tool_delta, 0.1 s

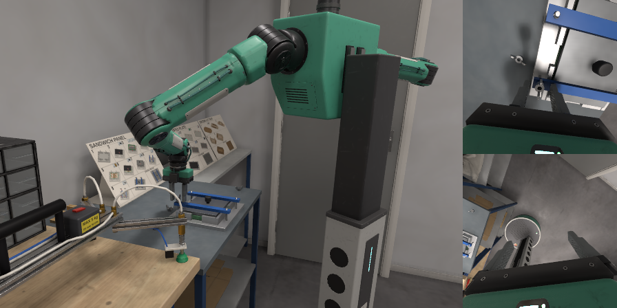R 516 89 1613, 0 100 -1, 93 0 36, 110. L -200 474 1197, 0 100 -1, 96 0 -29, 40. Base. Camera 550, 1 24 97, 100 -2 0

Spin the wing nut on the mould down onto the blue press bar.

R500500500500500500500 L498498499500500500500 B500500500
